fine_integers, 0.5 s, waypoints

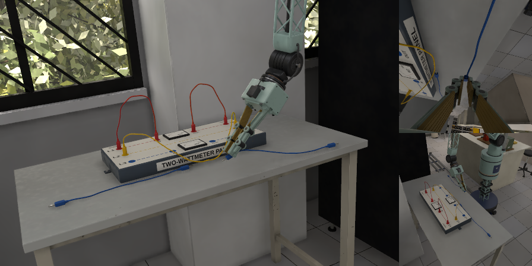R 299 -640 82, 69 5 -72, -11 99 -4, 11. Camera 895 408 521, -40 -87 -30, -89 44 -9
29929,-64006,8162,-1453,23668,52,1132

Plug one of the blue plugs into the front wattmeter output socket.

29916,-71995,11408,-3892,29413,-580,0
